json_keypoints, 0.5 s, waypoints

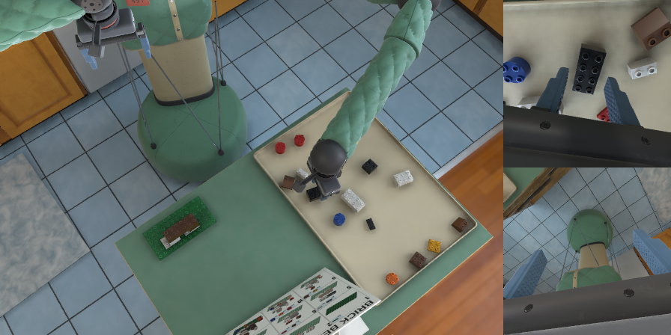R 490 -81 450, 0 0 -100, 0 -100 0, 110. L 752 344 48, 0 0 -100, -99 -13 0, 47. Camera 1204 78 1335, -40 7 -91, 22 97 -3
{"right": {"points": [489.0, -80.6, 569.6, 489.6, -15.7, 449.6, 489.5, -145.7, 449.7]}, "left": {"points": [751.5, 343.2, 167.9, 718.6, 339.1, 47.9, 784.5, 347.9, 47.9]}}

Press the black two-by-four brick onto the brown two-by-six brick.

{"right": {"points": [489.8, -81.2, 569.6, 489.6, -16.5, 449.4, 489.5, -146.5, 449.7]}, "left": {"points": [751.5, 340.6, 167.8, 718.6, 336.5, 47.7, 784.5, 345.4, 47.8]}}
